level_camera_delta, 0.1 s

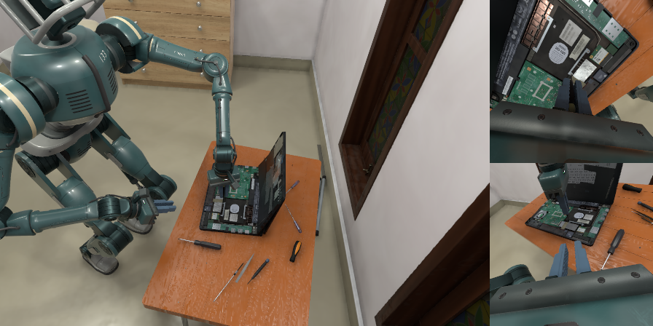R -207 935 704, 76 48 44, 50 0 -87, 14. L -31 997 817, 0 100 0, -96 0 -29, 9. Base. Camera 1069, 4 71 70, 100 -5 0

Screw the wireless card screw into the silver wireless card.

R500500500 L500496500500500500491 B500500500
